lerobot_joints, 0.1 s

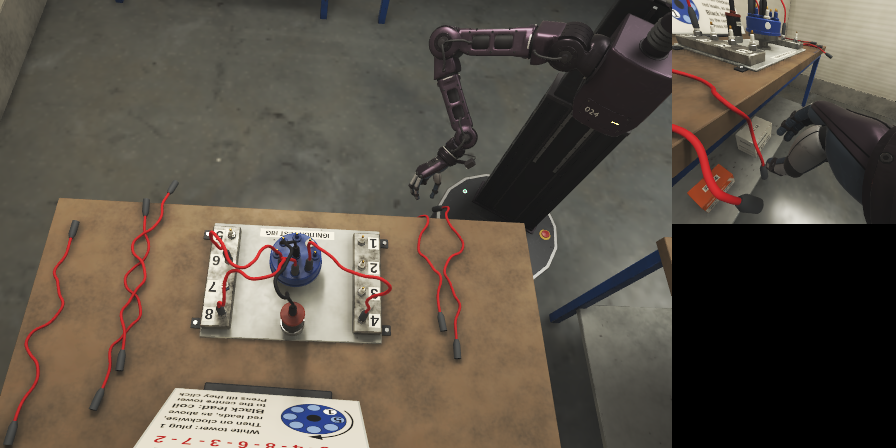R joints 9 70 -62 119 -17 -61 150, 391 -299 798, 47 28 -84, 59 -80 6, 33, tips 13 16 105, 20 62 106, 5 62 105, -8 34 56, -18 33 50. Torso joints 693. Base. Camera 1207 -237 2069, -41 -16 -90, -52 85 8
{"j1.pos": 9.3, "j2.pos": 70.4, "j3.pos": -61.6, "j4.pos": 119.5, "j5.pos": -16.7, "j6.pos": -61.1, "j7.pos": 149.5, "grip.pos": 41, "thumb_x.pos": 12.8, "thumb_y.pos": 16.3, "thumb_z.pos": 104.7, "index_x.pos": 19.5, "index_y.pos": 62.3, "index_z.pos": 105.8, "middle_x.pos": 5.2, "middle_y.pos": 62.2, "middle_z.pos": 105.1, "ring_x.pos": -8.3, "ring_y.pos": 33.9, "ring_z.pos": 55.6, "little_x.pos": -17.9, "little_y.pos": 33.0, "little_z.pos": 49.9, "t1.pos": 692.6, "forward.pos": 0.0, "left.pos": 0.0, "turn_left.pos": 0.0}

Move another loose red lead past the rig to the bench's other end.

{"j1.pos": 11.5, "j2.pos": 71.6, "j3.pos": -63.1, "j4.pos": 109.2, "j5.pos": -11.4, "j6.pos": -46.6, "j7.pos": 142.9, "grip.pos": 42, "thumb_x.pos": 12.9, "thumb_y.pos": 15.8, "thumb_z.pos": 105.0, "index_x.pos": 19.5, "index_y.pos": 62.5, "index_z.pos": 105.8, "middle_x.pos": 5.2, "middle_y.pos": 61.9, "middle_z.pos": 105.5, "ring_x.pos": -8.4, "ring_y.pos": 33.2, "ring_z.pos": 55.5, "little_x.pos": -17.2, "little_y.pos": 33.0, "little_z.pos": 49.5, "t1.pos": 692.6, "forward.pos": 0.1, "left.pos": -0.2, "turn_left.pos": 0.0}
